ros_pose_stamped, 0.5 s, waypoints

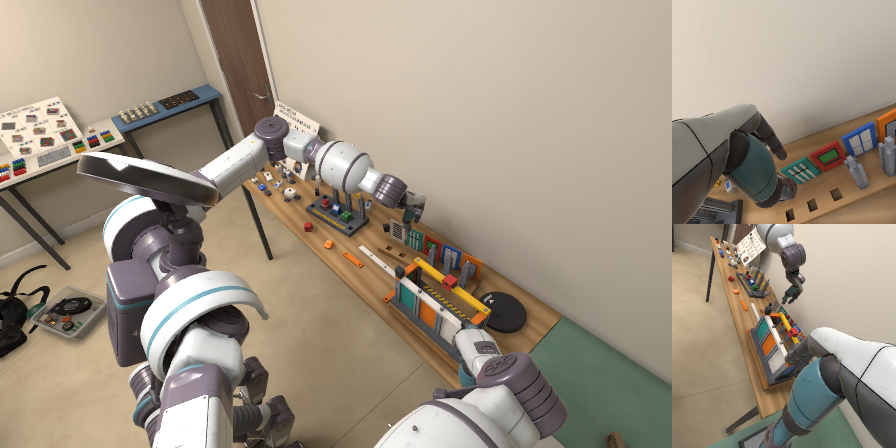R 430 -568 344, 0 0 -100, 71 70 0, 119, tips 21 -14 152, 30 130 154, 6 130 154. L 795 -92 198, 2 2 -100, -97 -24 -3, 18, tips 21 -31 153, 23 -85 155, 9 -55 93. Camera 105 -689 1065, 39 62 -68, 78 -61 -11
right_pose: {position: {x: 0.4302, y: -0.5679, z: 0.3435}, orientation: {x: 0.384, y: 0.923, z: -0.001, w: 0.001}}
right_gripper: {position: 0.1190}
right_thumb: {thumb_x: 0.0214, thumb_y: -0.0137, thumb_z: 0.1519}
right_index: {index_x: 0.0299, index_y: 0.1297, index_z: 0.1536}
right_middle: {middle_x: 0.0058, middle_y: 0.1303, middle_z: 0.1545}
left_pose: {position: {x: 0.7950, y: -0.0920, z: 0.1980}, orientation: {x: -0.788, y: 0.615, z: -0.002, w: 0.015}}
left_gripper: {position: 0.0184}
left_thumb: {thumb_x: 0.0213, thumb_y: -0.0311, thumb_z: 0.1532}
left_index: {index_x: 0.0227, index_y: -0.0852, index_z: 0.1552}
left_middle: {middle_x: 0.0088, middle_y: -0.0546, middle_z: 0.0927}

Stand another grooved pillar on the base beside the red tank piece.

right_pose: {position: {x: 0.4305, y: -0.5679, z: 0.3438}, orientation: {x: 0.385, y: 0.923, z: 0.000, w: 0.001}}
right_thumb: {thumb_x: 0.0212, thumb_y: -0.0135, thumb_z: 0.1519}
right_index: {index_x: 0.0300, index_y: 0.1295, index_z: 0.1536}
right_middle: {middle_x: 0.0057, middle_y: 0.1302, middle_z: 0.1545}
left_pose: {position: {x: 0.7987, y: -0.1858, z: 0.1710}, orientation: {x: -0.792, y: 0.611, z: -0.008, w: 0.017}}
left_gripper: {position: 0.0189}
left_thumb: {thumb_x: 0.0211, thumb_y: -0.0303, thumb_z: 0.1532}
left_index: {index_x: 0.0226, index_y: -0.0851, index_z: 0.1551}
left_middle: {middle_x: 0.0088, middle_y: -0.0539, middle_z: 0.0920}
